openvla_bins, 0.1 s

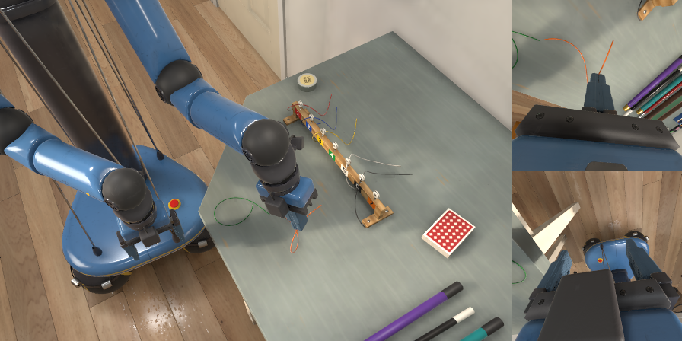R -215 159 971, 8 56 82, -91 37 -17, 94. L 85 99 864, 31 64 70, 80 22 -55, 0. Camera 1676, -8 -56 -82

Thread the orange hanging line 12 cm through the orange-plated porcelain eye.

128 128 128 128 128 128 255 127 142 119 132 130 133 0
